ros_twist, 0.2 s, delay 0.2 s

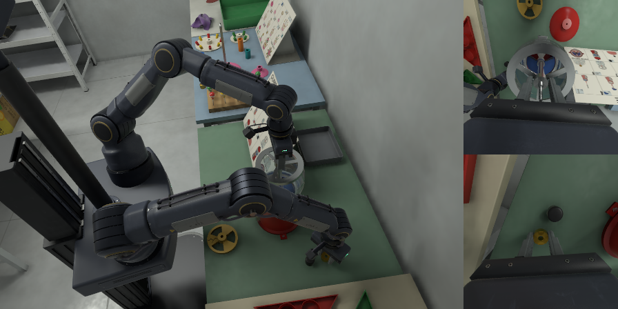R 614 -299 32, 0 0 -100, -43 90 0, 29. L 531 -85 323, 0 0 -100, 17 99 0, 33. Base. Camera 299 -638 1050, 11 65 -75, 96 -27 -10

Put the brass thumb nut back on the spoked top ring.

right_twist: {linear: {x: -0.019, y: 0.040, z: 0.187}, angular: {x: 0.00, y: -0.01, z: 0.85}}
right_gripper: {position: 0.000}
left_twist: {linear: {x: 0.001, y: -0.002, z: 0.027}, angular: {x: 0.00, y: 0.00, z: 0.00}}
left_gripper: {position: 0.046}
cmd_vel: {linear: {x: 0.000, y: 0.000}, angular: {z: 0.00}}
